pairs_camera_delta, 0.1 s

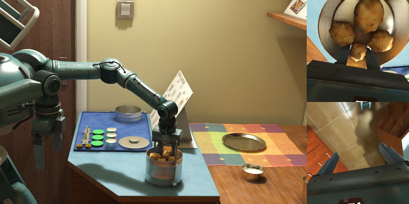R -289 148 1196, -4 95 31, 18 -30 94, 110. L 55 214 1694, 1 89 46, -95 -14 29, 40. Base. Camera 797, 5 -95 -31

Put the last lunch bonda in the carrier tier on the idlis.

R: position x=+0 y=+0 z=+0 | L: position x=+0 y=+1 z=+0 rotation rx=+0.0 ry=+0.0 rz=+0.0 grip=+11 | base forward=+0 left=+0 turn_left=+0.0
